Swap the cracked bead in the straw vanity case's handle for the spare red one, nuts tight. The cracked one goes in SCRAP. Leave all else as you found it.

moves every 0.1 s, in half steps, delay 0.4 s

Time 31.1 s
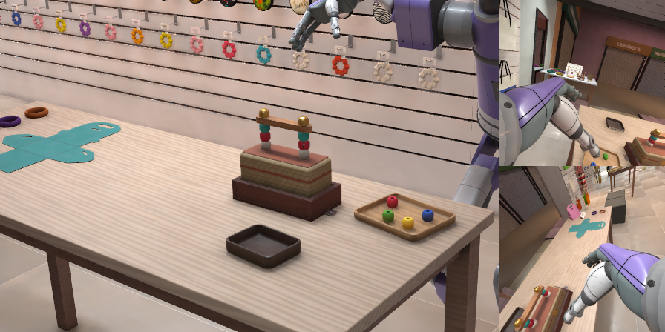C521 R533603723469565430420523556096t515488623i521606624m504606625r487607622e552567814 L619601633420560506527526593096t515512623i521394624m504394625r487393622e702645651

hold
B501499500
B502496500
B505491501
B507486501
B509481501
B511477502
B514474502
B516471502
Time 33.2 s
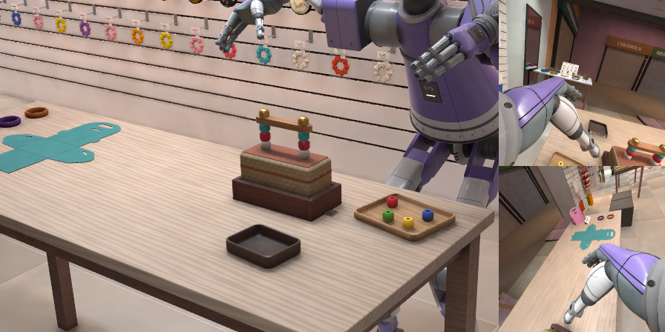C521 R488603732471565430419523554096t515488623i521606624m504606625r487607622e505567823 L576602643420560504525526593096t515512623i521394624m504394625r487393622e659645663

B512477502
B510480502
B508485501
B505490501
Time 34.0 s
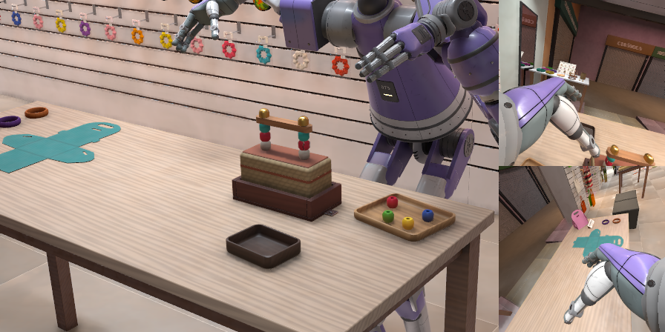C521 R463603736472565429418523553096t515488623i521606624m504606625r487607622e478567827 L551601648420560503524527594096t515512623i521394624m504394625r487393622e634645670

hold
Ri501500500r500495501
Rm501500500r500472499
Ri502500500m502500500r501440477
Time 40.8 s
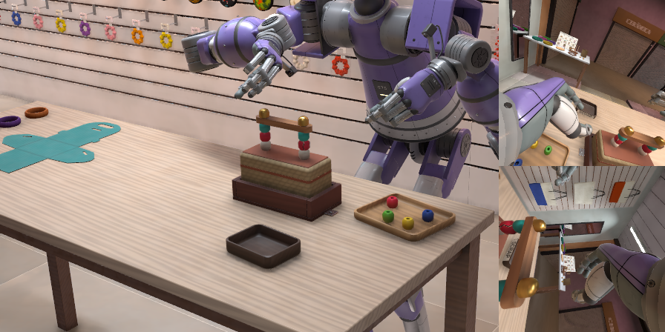C521 R493617660441564451531462413036t515522624i524572625m506572625r490541566e468613759 L555623641422557525530500595022t515479625i515427625m506456574r490460566e638657680

R558494496532552442500e550440444
R555490495528558457500e554440447
R545488496521560474500e557446454
R533488495513560487500e558446460
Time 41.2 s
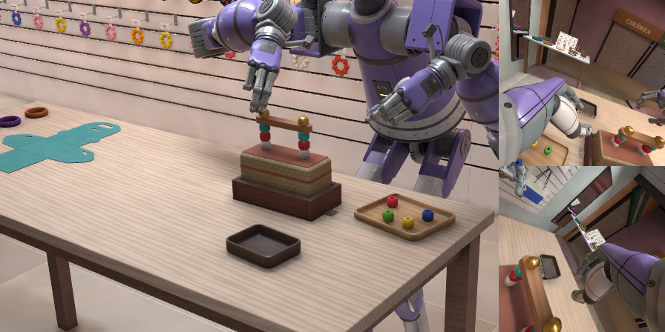C521 R502622659479596482487479403036t515522624i524572625m506572625r490541566e475602748 L555623641422557525530500595022t515479625i515427625m506456574r490460566e638657680

R527486496511558495500e560454464
R523482497507554501500e560458468
R520482499502550504500e555462475
R518482500498546505500e550470480
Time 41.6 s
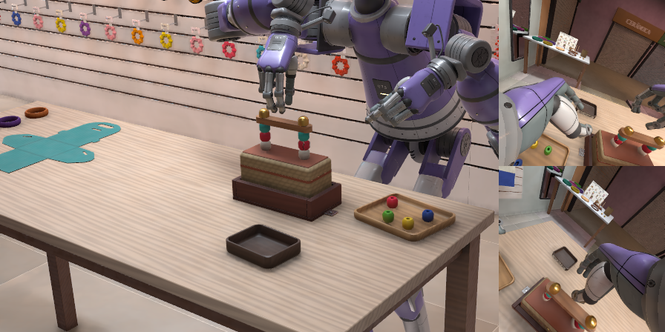C521 R514620658504600503445505417036t515522624i524572625m506572625r490541566e487590738 L556623641422557525530500595022t515479625i515427625m506456574r490460566e638657680

R515482504499542507500e547474483
R513482505499536507500e542480486
R511484504496532506500e537482489
R511486504496526506500e531486491
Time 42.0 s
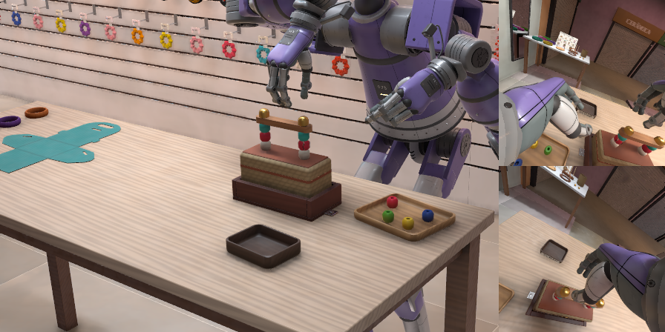C521 R518617658506600505417508445036t515522624i524572625m506572625r490541566e498582732 L556624641422557525530500595022t515479625i515427625m506456574r490460566e638657680

R506490504496520506500e525488492
R504492503497516504500e518490496
R503496501499510503500
hold
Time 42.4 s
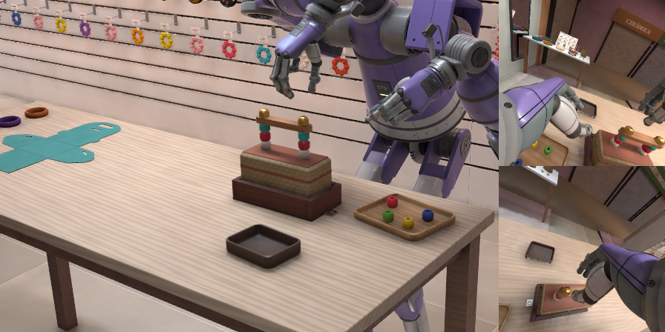C521 R521613659503600502405503468036t515522624i524572625m506572625r490541566e506578730 L556624641422557525530500595022t515479625i515427625m506456574r490460566e638657680

hold
R500524500e494498505
R503548501e489504505
R501562502
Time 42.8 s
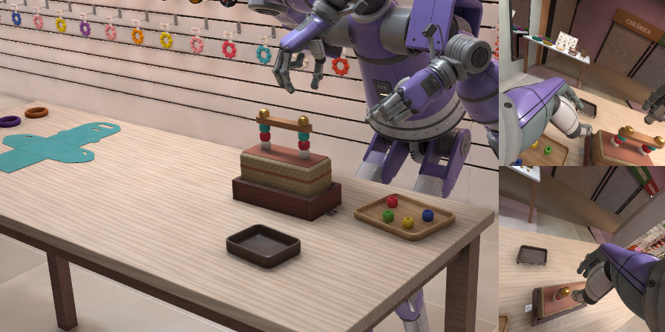C521 R522612659500600500402500478036t515522624i524572625m506572625r490541566e509577729 L556623641422557525530500595022t515479625i515427625m506456574r490460566e638657680

R500562500499498498500t500503500i500498500m500497500
R500552500t500504499m500498499
R502538499500500500500t500502500i500498500m500498500
R502520499t500504499i500498499m500498499
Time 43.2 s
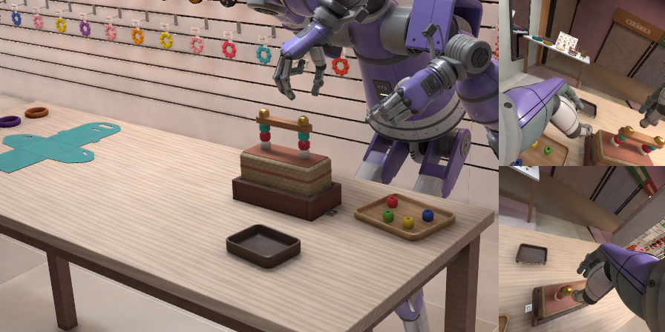C521 R522619659500600500402500478036t515522624i524572625m506572625r490541566e508578729 L556624641422557525530500595022t515479625i515427625m506456574r490460566e638657680

Rt500499500i500499500m500499500
hold
Rt500500501i500499501m500499501
Rt500507500i500493500m500493500
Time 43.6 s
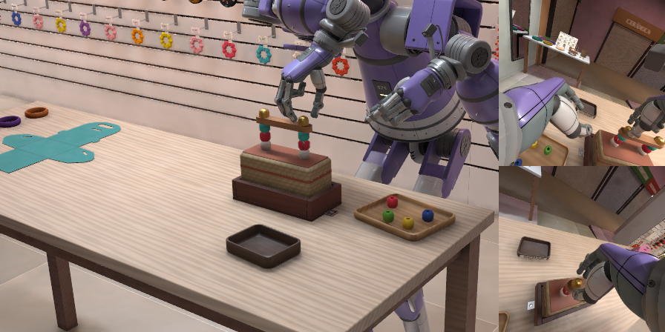C521 R522629659500600500403500477030t515525624i524570625m506570625r490541566e506583728 L555623641422557525530500595022t515479625i515427625m506456574r490460566e638657680

Rt500506500i500494500m500495500
Rt500505499i499496499m500497499
Rt501509497i499495498m500496498r500500497
Rt501513496i499493498m500494498
Rr500500497
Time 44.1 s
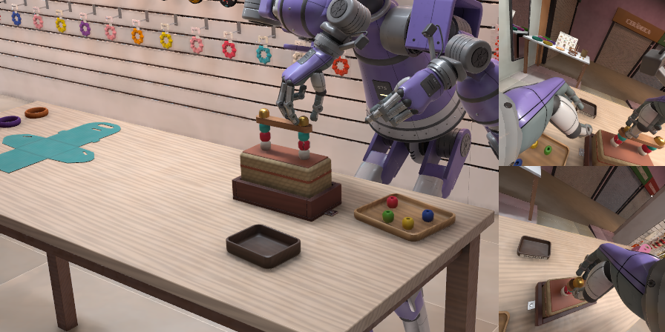C521 R522629659500600500403500477020t515530624i524564626m506564625r490541566e505583728 L556623641422557525530500595022t515479625i515427625m506456574r490460566e638657680

Rt500505499i499496499m500497499r500500497
Rt500501500i500497499m500499500
Rr500501498
hold
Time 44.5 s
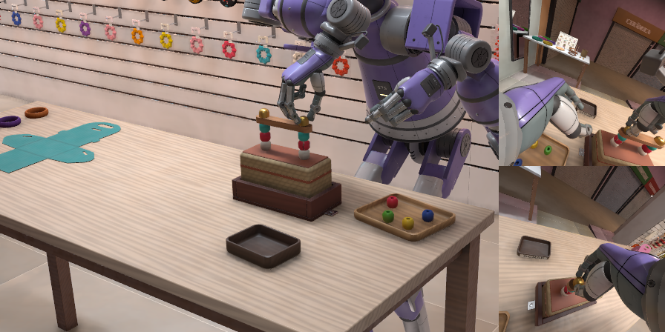C521 R522629659500600500403500477014t516534623i524562625m507562624r490541563e505583728 L556623641422557525530500595022t515479625i515427625m506456574r490460566e638657680

Rt500504499m499498499
Rr500500501
R500502500500496500500
R500502500500476500500
R500502500500450500500e455492527
R500502500500422500500
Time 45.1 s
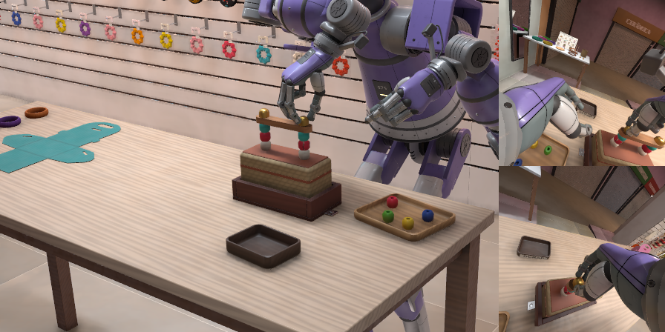C521 R522629659500600500403500477015t515533623i524562625m506562624r490542560e505583728 L556623641422557525530500595022t515479625i515427625m506456574r490460566e638657680

R498502501500400500500m501499500
R498502501501390497500e415516558
R498502501501388497500
R498502501499388498500
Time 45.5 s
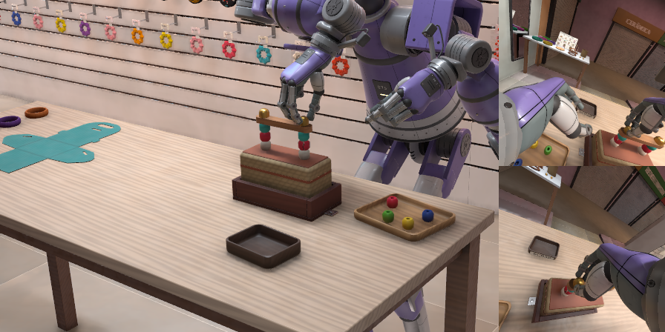C521 R522629659500600500416500446014t516533623i524562625m506562624r490541561e497582733 L556623641422557525530500595022t515479625i515427625m506456574r490460566e638657680

R498502501499388498500
R498502501500392500500
R499502498500396500500i499497500
R499504498501398497500e510544479
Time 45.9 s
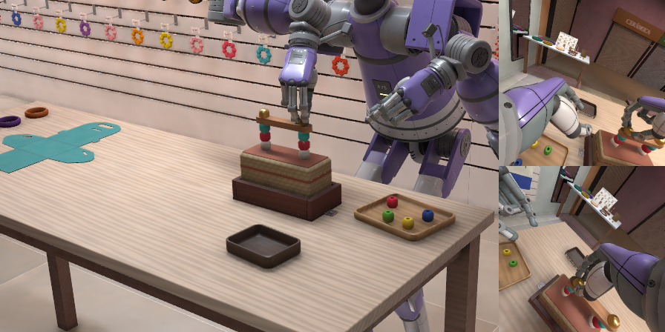C521 R522629660500600501482501402014t515533623i524562625m506562624r490541561e481588744 L556623641422557525530500595022t515479625i515427625m506456574r490460566e638657680

R499504498501396497500
R500504500499422498500t500501500i500499500m500499500
R500504500500460500500t499500500i500500499m500501500
Rt500499500i500502500m500502500
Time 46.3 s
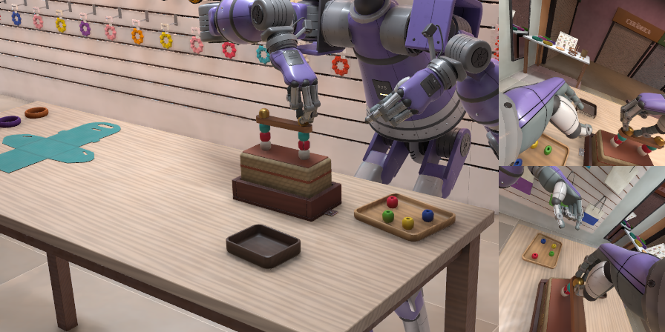C521 R522629659499600500556500417014t515533623i524562625m506562624r490541561e478598744 L556623641422557525530500595022t515479625i515427625m506456574r490460566e638657680

Rt500499500i500502500m500503500
Rt500498500i500503500m500503500
Rt500496500i500504500m500504500
R500500500502500499500
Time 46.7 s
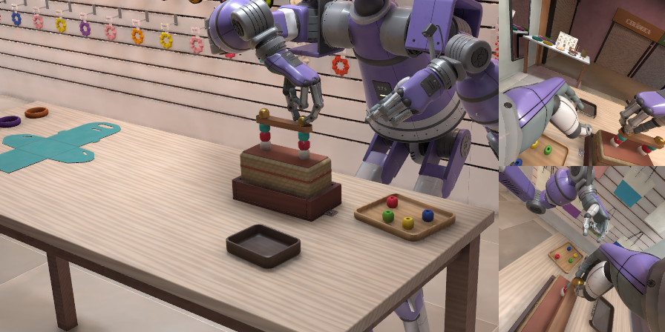C521 R522629659500600499582500443016t515532624i524562625m506562624r490541561e482601739 L556623641422557525530500595022t515479625i515427625m506456574r490460566e638657679

R500500500502502499500r500500501
R500500500500522500500t500498500i500502500r500499503
R500500500500548500500t500498501m500501501r500499504e474486529
R500498500500574500500t500498501
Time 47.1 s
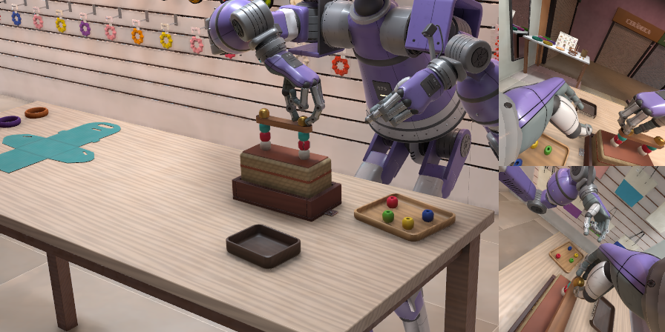C521 R521629659500600500582500443024t515528624i524567625m506567624r490541561e483601739 L556623641422557525530500595022t515479625i515427625m506456574r490460566e638657679

R501498502500592500500r500500502
R503500501500600500500t500499500
R503500501500602500500e510442506
R502500499499606498500
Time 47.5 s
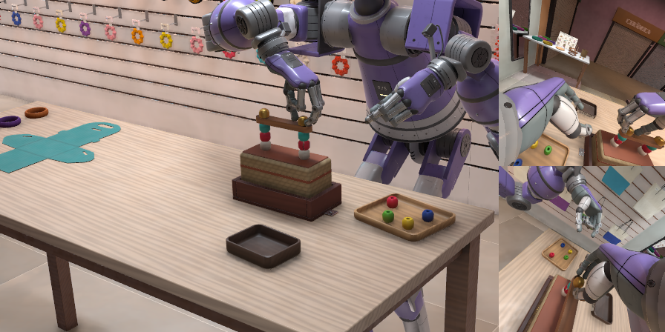C521 R521629659500600500566500425028t515526624i524568625m506568625r490540564e480600742 L555623641422557525530500595022t515479625i515427625m506456574r490460566e638657680

R502500499499608498500
R504500498500612500500e565458455
R501498497500614500500
R502498499500612500500t500505500i500496500m500495500
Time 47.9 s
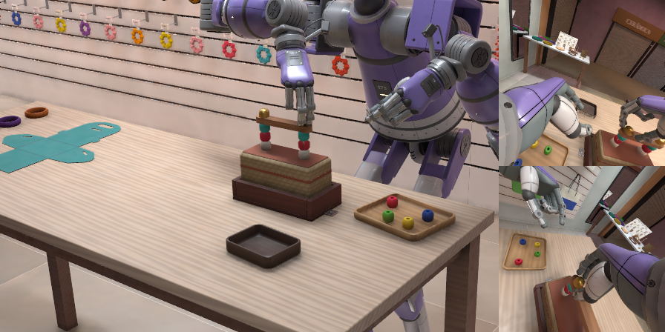C521 R522629660500600500489500401029t515525624i524569625m506569625r490541566e480587745 L556623641422557525530500595022t515479625i515427625m506456574r490460566e638657680

R502502499502610499500t500511500i500490500m500490500e594494442
R504502500503588501500t500504499i500499500m500498499
R504500500501552502500t501508498i499497499m500497498r500500498
R501500502500508500500t502513496i499496498m499494497r500500497
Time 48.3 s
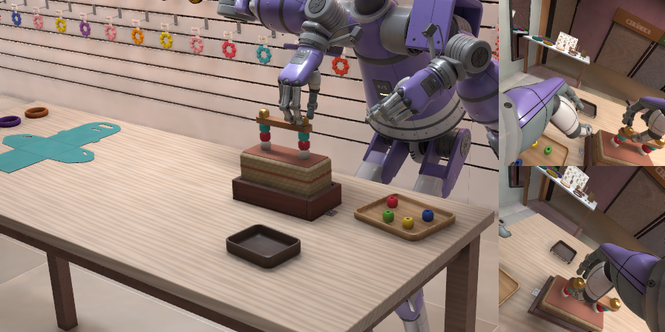C521 R522629659501600499426500433029t515525624i524569625m506568625r490541566e491582738 L556623641422557525530500595022t515479625i515427625m506456574r490460566e638657680

R499500503500466500500t502513496i499494498
R498500501502434499500i499494498m500493498r500500497
R498502501502408499500t500512496r500500497e423498547
R498502501499394498500
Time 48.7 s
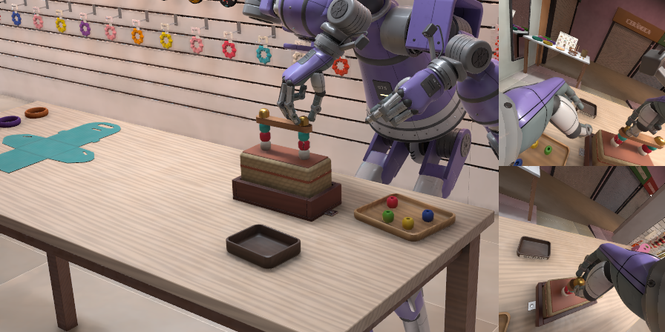C521 R522629659500600499403500477016t515533624i524563625m506563625r490541564e505581729 L556623641422557525530500595022t515479625i515427625m506456574r490460566e638657680

R498502501499386498500i499495499r500500497
R500502500502388499500e429534551
R500502500500390500500t499512496r500501497
R498502501499392498500
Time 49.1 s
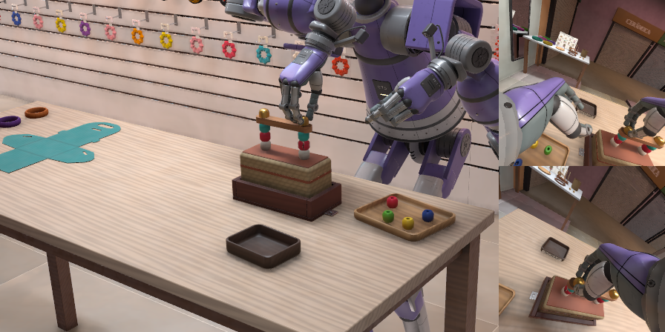C521 R522629659500600500434500425014t516534623i524562624m506562625r490541560e491582738 L556623641422557525530500595022t515479625i515427625m506456574r490460566e638657680

R498502501499396498500
R499502498501396497500r499501499
R499502498502396499500
R499502498499402498500t500509497i500496499m500495498
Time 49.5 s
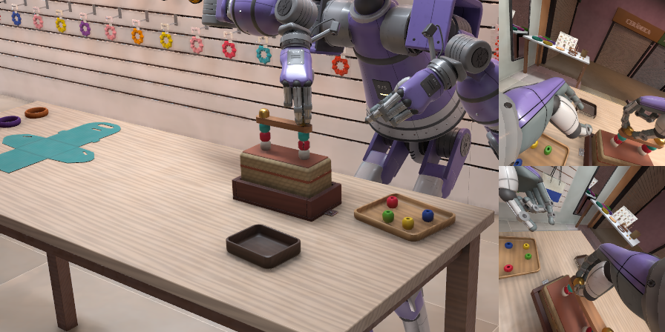C521 R522629660500600501509501400014t515534623i523562625m506563625r490541557e478590746 L556623641422557525530500595022t515479625i515427625m506456574r490460566e638657680

R499502498499434498500t500503499i500499499m500498499r501500500e528512471
Rt500499500i500501500m500501500r501499501
R500502500500520500500i500502500m500502500
R500502500500554500500t500499500i500502500m500502500
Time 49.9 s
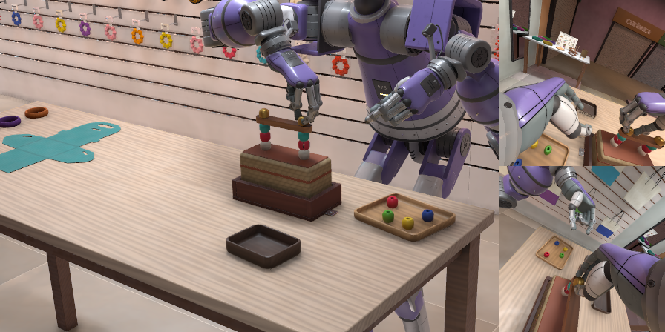C521 R522629660499600501568501427014t515534623i523562625m506562625r489542556e479598743 L556623641422557525530500595022t515479625i515427625m506456574r490460566e638657680

R500502500500580500500t500499500i500503500m500503500
R503500501500594500500t500497500i499504500m500504500
R503498501500600500500t500497500m500503500
R503498501499602498500t500497500i500501500m500502500r500500502e513440505
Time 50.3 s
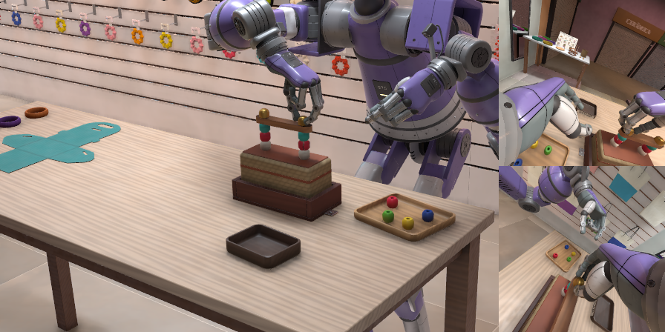C521 R521629659500600500569500428018t515531624i524564625m506564625r490541557e480599742 L556623641422557525530500595022t515479625i515427625m506456574r490460566e638657680

R502500499499608498500t500497500r500499505
R502500499499610498500t500497501i500501501r500499506
R504500498500614500500i500501501r500499506e570460452
R502498499500616500500r500500505
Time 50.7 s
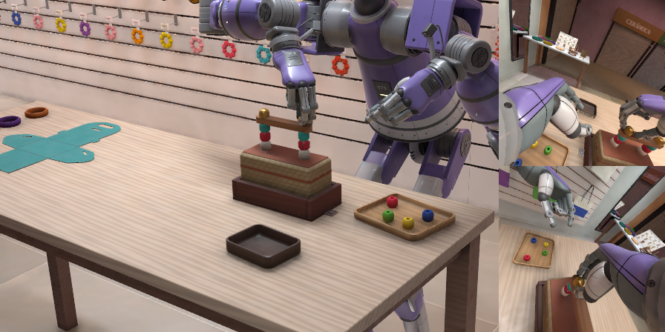C521 R522629660500600501505501400025t515528624i523568625m506568625r490541557e479588746 L556623641422557525530500595022t515479625i515427625m506456574r490460566e638657680

R504498498500614500500t500505500i500495500m500495500
R502500499502610499500t500506500m500490500e588514439
R503502501503582501500i500494500m500496500
R503502501503542501500t500504500i500495500m500495500
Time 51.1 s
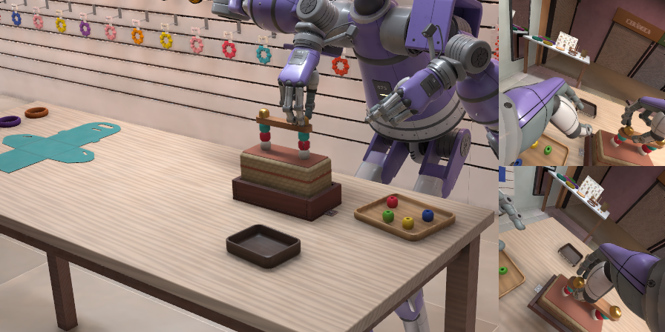C521 R522629659501600499431500428029t515525624i523569626m506568625r490540565e492580738 L556624641422557525530500595022t515479625i515427625m506456574r490460566e638657680

R503502501502498499500t501500500i500495500m499500500
R501502502500460500500t501505499i500498499m500496499r500500499
R501502502500428500500t501512496i499496498m500494497r500500497
R501502502501402497500e418502550
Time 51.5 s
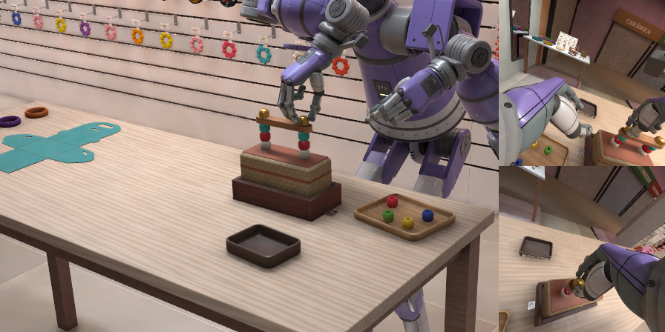C521 R522629659500600500402500479018t514530625i524562626m507563626r490540566e506582728 L556624641422557525530500595022t515479625i515427625m506456574r490460566e638657680

R500502500501390497500i499495498r500500497
R498502501500390500500t501512496i499494498m499493497r500500497
R498500501500392500500t501513496i499493498m499492497r500500497e433536549
R498502501499390498500r500500497
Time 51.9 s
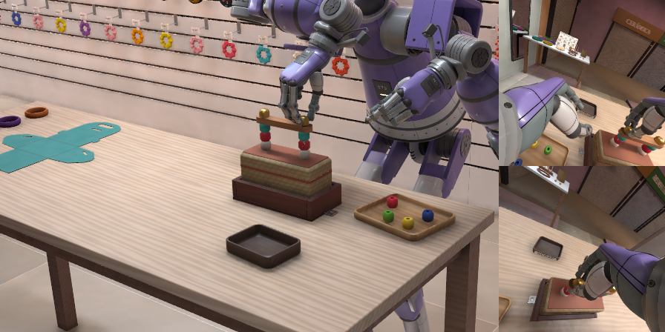C521 R522629659500600500417500444015t515532624i524562625m507562625r490540564e499582732 L556623641422557525530500595022t515479625i515427625m506456574r490460566e638657680

R498502501501392497500t500513496r500500497
R497502499502394499500
R497502499500398500500r500501498
R497502499499398498500
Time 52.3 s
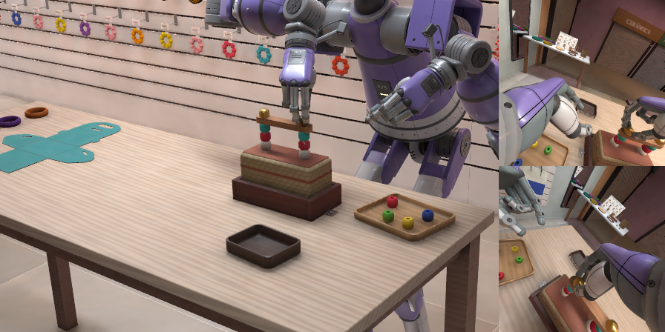C521 R522629660500600500493500400014t515533624i524562625m506561625r490540560e480589745 L556623641422557525530500595022t515479625i515427625m506456574r490460566e638657680

R497502499501408497500t500508498i499495499m500496499e531518464
R500502500501442497500t500502500i500499500m500499500r500499501
R500502500500476500500t500499500i500501500m500501500
R500502500t500499500m500501500
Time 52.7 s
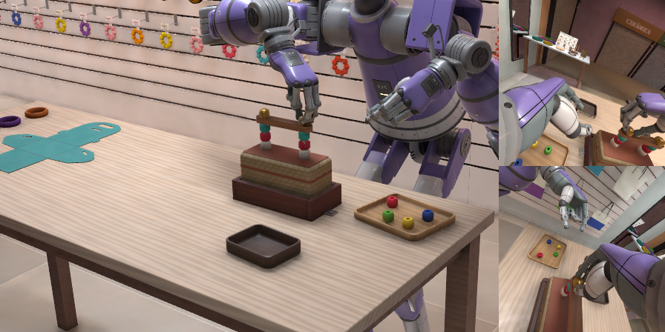C521 R522629659499600500564500423014t515533624i524562625m506561625r490541558e479600743 L556623641422557525530500595022t515479625i515427625m506456574r490460566e638657680

Rt500498500i500502500m500502500
Rt500498500i500502500m500503500
Rt500495500i500505500m500506500r500500502
Rr500500505
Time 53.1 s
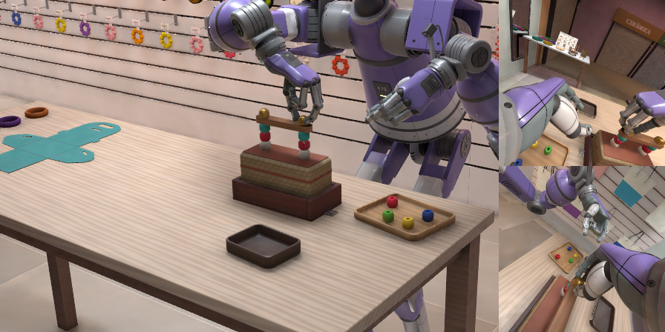C521 R522629659500600500582500443017t516531624i524563626m506562625r490540558e482600739 L556623641422557525530500595022t515479625i515427625m506456574r490460566e637657679

R500500500500510500500r500500505
R500500500500534500500m501501500r500500504
R498498501501562502500t499499500r500500503
R501498502500584500500e475458535
R503498501500596500500
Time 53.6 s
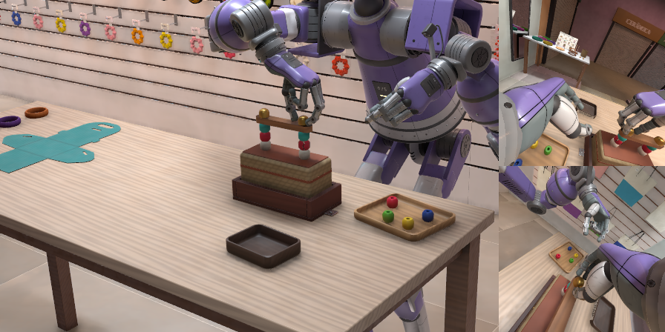C521 R522629659500600500581500442028t516526624i524568626m506568625r490540562e482600740 L556623641422557525530500595022t515479625i515427625m506456574r490460566e637657679

R503500501499602498500
R502502499499602498500
R502500499500606500500e542444477
R502498499500612500500
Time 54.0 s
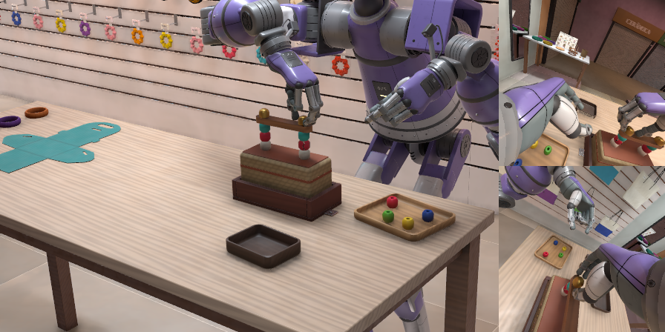C521 R521629659499600501544501410029t515525624i524569626m507569625r490540566e478592746 L555623641422557525530500595022t515479625i515427625m506456574r490460566e638657680

R502498499500614500500
R502500499500614500500t500502500i500497500m500498500e584474445
R502500499500610500500t500507500i500494500m500492500e586500440
R502500499500606500500t500510500m500490500
